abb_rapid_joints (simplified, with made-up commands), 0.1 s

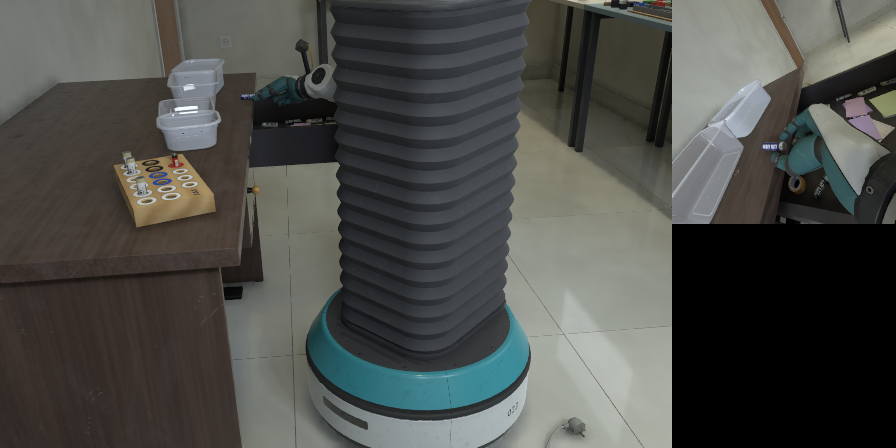R joints -51 16 90 -67 -75 -140, 39 -501 741, 64 -69 -34, -73 -68 -1, 11, tips 16 28 125, 15 65 125, 7 44 74, -10 40 66, -21 39 60. Torso joints 343. Base. Camera 1106 797 1141, -65 -63 -42, -68 73 -3
MoveAbsJ [-51.3,16.4,89.8,-67.2,-74.7,-140.0], v10, fine, tool0;
g_MoveTo 11.4;
Set_thumb [16.3,28.2,124.5];
Set_index [15.4,65.3,125.4];
Set_middle [6.5,43.9,74.0];
Set_ring [-9.7,40.4,66.0];
Set_little [-21.5,38.9,59.5];
Set_torso [343.3];
Set_base [0.0,0.0,0.0];

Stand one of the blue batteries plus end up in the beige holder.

MoveAbsJ [-51.2,16.5,89.7,-67.2,-74.6,-139.9], v10, fine, tool0;
g_MoveTo 4.5;
Set_thumb [14.8,33.2,124.5];
Set_index [15.4,60.3,125.5];
Set_middle [6.5,43.5,73.7];
Set_little [-21.1,39.0,59.0];
Set_base [-0.1,0.1,0.0];
